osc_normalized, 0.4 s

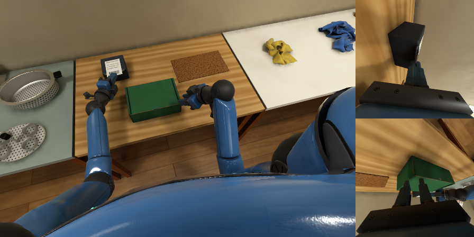R 479 -153 116, 50 41 -77, -64 77 -1, 24. L 731 135 80, 91 -36 -20, 18 -6 98, 1. Base. Camera 90 -17 732, 44 -12 -89, -27 -96 0

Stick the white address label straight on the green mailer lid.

[0.023, 0.012, 0.015, 0.008, 0.004, 0.021, 0.73, -0.016, -0.001, 0.005, 0.000, 0.000, 0.000, 1.00, 0.000, 0.000, 0.000]
